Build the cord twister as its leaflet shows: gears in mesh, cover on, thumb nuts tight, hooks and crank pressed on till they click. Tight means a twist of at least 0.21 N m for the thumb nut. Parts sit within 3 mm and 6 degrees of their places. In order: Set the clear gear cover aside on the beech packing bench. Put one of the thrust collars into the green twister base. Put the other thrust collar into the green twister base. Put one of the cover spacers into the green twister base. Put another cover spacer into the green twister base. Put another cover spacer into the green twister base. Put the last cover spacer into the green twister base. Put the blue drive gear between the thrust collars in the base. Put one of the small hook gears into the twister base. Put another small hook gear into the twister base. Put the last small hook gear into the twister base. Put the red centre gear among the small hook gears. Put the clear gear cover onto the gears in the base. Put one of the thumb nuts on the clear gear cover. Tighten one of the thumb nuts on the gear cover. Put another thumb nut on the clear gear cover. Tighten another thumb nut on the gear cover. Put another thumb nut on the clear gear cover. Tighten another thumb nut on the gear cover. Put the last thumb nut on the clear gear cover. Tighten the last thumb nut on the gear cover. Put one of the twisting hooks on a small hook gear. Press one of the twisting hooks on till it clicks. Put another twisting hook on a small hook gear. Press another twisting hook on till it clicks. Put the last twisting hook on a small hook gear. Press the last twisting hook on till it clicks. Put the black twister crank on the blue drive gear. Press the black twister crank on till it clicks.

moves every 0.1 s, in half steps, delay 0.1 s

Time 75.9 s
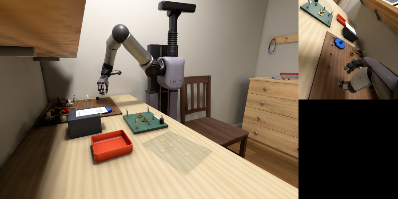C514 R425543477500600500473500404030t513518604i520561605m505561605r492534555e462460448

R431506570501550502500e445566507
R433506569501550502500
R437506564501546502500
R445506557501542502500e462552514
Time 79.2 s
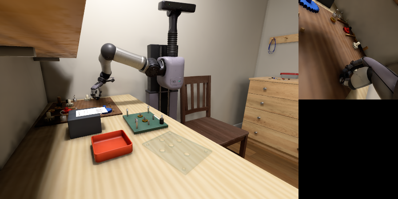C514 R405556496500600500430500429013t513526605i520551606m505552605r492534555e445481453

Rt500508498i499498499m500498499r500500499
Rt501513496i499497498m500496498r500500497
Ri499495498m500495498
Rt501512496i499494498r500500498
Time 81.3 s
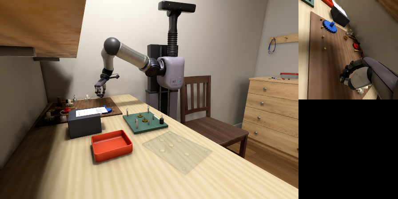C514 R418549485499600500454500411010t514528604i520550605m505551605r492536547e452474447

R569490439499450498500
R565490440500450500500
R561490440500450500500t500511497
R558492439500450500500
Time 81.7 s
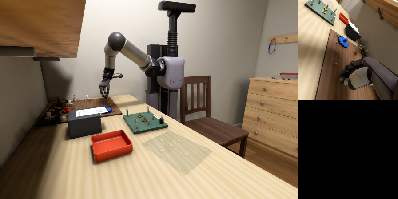C514 R429548475500600500480500402010t514528604i520550605m505551605r492536547e459469443

R553492439499450498500
R552492437499450498500
R551490436500450500500
R555490434500450500500
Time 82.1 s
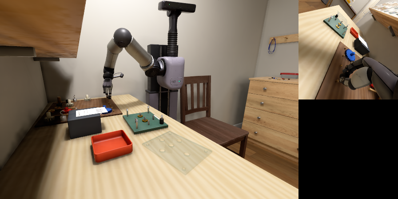C514 R438547465500600500509500400010t513527604i520550605m505551605r492536547e468466438

R558490430500450500500
R559490429500450500500
R562490425500450500500
R565490423500450500500
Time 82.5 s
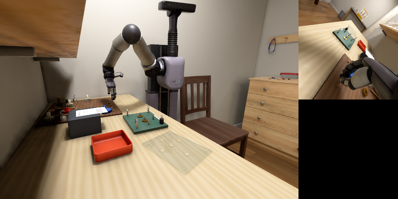C514 R447545454499600500536500407010t513527604i520550605m505551605r492536547e479463433

R570492423499450498500e586484487
R573492424499450498500e587484493
R577492428499450498500
R585490434500450500500
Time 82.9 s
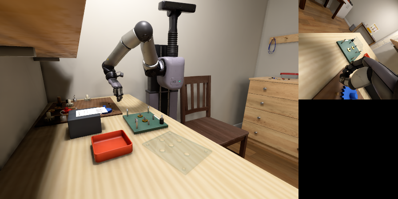C514 R458544441500600500561500421010t513527604i520550605m505551605r492536547e494460430

R590490440500450500500
R597490447500450500500
R604490453499450498500
R610490459499450498500
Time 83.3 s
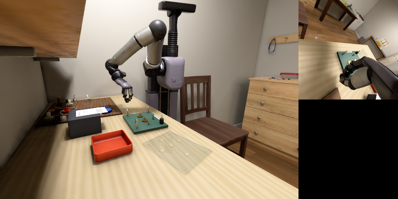C514 R472543431500600500581501442010t513527604i520550605m505551605r492536547e510459431

R612490464499452498500
R610492468500454500500
R600494471500458500500e575492546
R579498478500466500500e544482542
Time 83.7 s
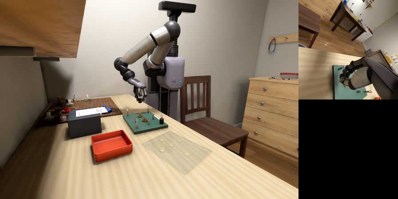C514 R490541425500600500594500466010t513527604i520550605m505551605r492536547e527459436

R551506488499476498500t499511496e513480527
R527510495e497482515
R512510498e486484508
R506506499e483484507
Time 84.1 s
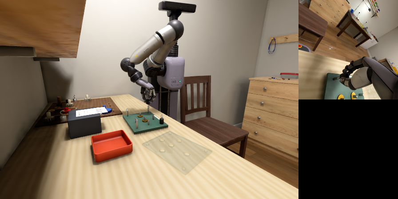C514 R499543422500600500598500478010t512528604i520550605m505551605r492536547e532456441

R504504500e483482507
R503502501498500501500e488486507
Re491492505
hold
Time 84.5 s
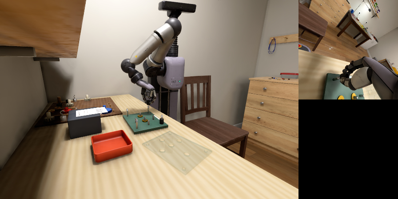C514 R499543422500600500598500479010t512528604i520550605m505551605r492536547e529454442

hold
Rt502511497
hold
hold
hold
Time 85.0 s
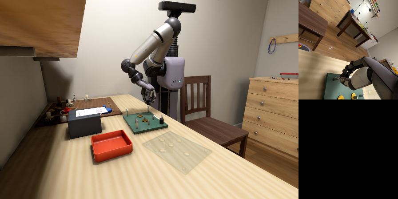C514 R499543422500600499598500479010t512528604i520550605m505551605r492536547e529453443

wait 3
R500502504
R498506505
R498508501
R499510498
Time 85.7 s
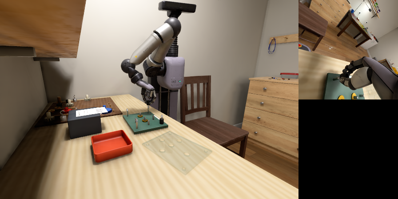C514 R499544422500600499598500479010t512528604i520550605m505551605r492536547e529453442

R497508499
R497506504
R499502507
R505502509
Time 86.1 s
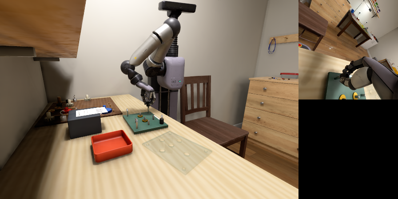C514 R498545422500600499598500479010t513528604i520550605m505551605r492536547e528454441

R506502503
R506504499
R504514498
R502524499
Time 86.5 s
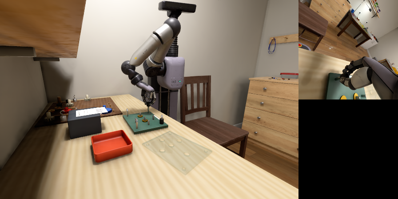C514 R499546423500600499598500479010t512528604i520550605m505551605r492536547e528454441

R501534502
R499540503
R499538503
R500532504
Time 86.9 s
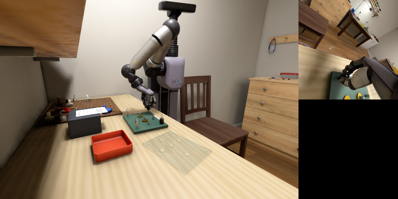C514 R499551422500600499598500479010t512528604i520550605m505551605r492536547e527456438

R500520504
hold
hold
hold
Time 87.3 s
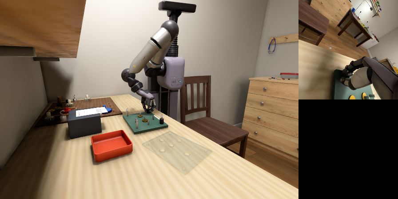C514 R499555422500600499598500479010t512528604i520550605m505552605r492536547e525458435

R501498502t502508498i499496499m500495498
Rt501503499i500499499m500498499
R501496502t500499500i500501500m500501500
R502492504t500498500i500502500m500502500
R502474504t500497500i500503500m500503500
R501454502t500496500i500504500m500504500
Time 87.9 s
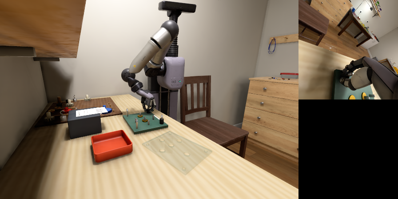C514 R499555423500600499598500479014t512526604i520552605m505554605r492536547e525458435

R498422501t500496500i500505500m500504500r500499504
R494398501500504500500t500496500i500505500e519452565
R476398502500512500500t500495500i500505500m500504500r500499505e503452560
R455418504500522500500r500499504e483462539
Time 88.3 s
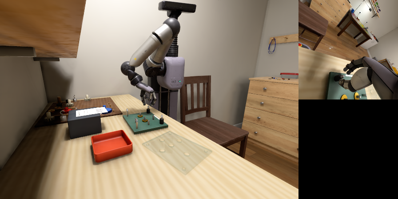C514 R498544423500600499598500478023t512522604i520557605m505558605r492535550e528453442

R428454505502534499500r500499504e456476508
R409484504502542499500t501499500
R399504503502546499500
R394512503501548502500
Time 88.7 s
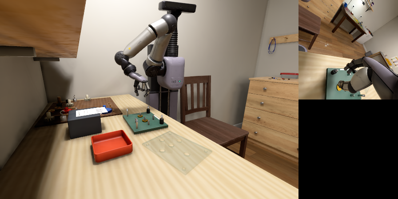C514 R488534423500600500593499463030t512518604i520560605m505561605r492534555e523448446

R395516505501550502500
R394516505499550503500
R394514505499550503500
R394514505501550502500
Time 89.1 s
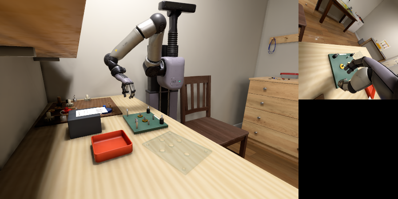C514 R471537423501600500579500439030t513518604i520560605m505561605r492534555e509449441

R394514505500550500500
R395514505500550500500
R394514503498550501500
R394514503499550503500
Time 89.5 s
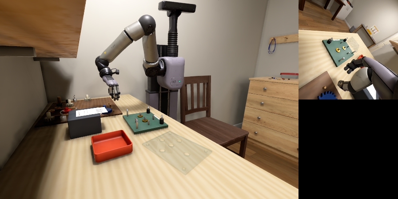C514 R453539424501600500559500419030t513518604i520560605m505561605r492534555e496452438

R395514505499550503500
R395514505501550502500
R395514505500550500500
R393514504500550500500e437526505
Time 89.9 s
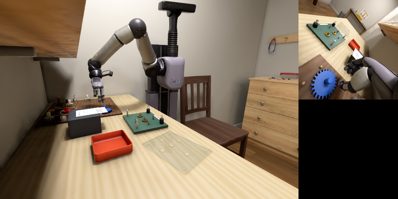C514 R436542424500600500534500406030t513518604i520560605m505561605r492534555e485456436

R394514503498550501500
R394514503499550503500
R395514505499550503500
R397514504501548502500
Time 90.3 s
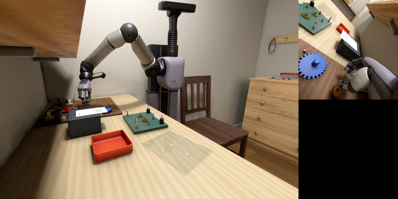C514 R418544425501600500506500400030t513518604i520560605m505561605r492534555e475461437

R403512502501546502500
R415512503498540501500
R439516501498530501500
R464520501499518503500
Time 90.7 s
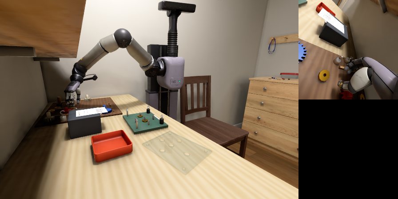C514 R401547425501600500480500402030t513518604i520560605m505561605r492534555e467467438

R484516500
R496510500
hold
R501500502500500500500
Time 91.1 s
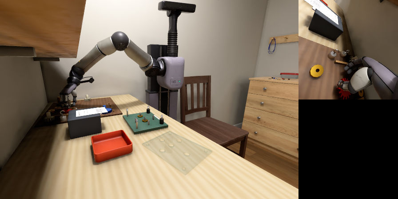C514 R397550425500600500472500404030t513518604i520560605m505561605r492534555e464469438

hold
hold
R502498499e502506495
Re506524478
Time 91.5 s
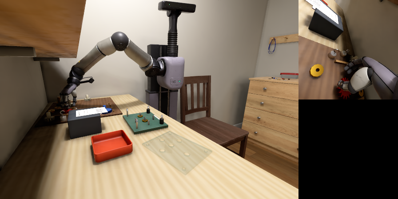C514 R396550426500600500472500404030t513518604i520560605m505561605r492534555e464470438

Re512542464
Re516554457
Re516562457
Re515566460
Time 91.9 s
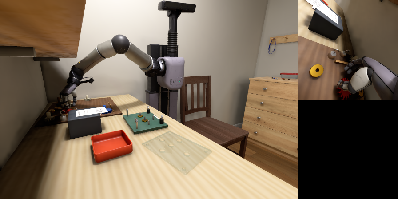C514 R396550425500600500472500404030t513518604i520560605m505561605r492534555e465475433

Re512570464
Re511572469
Re511574474
Re507570480
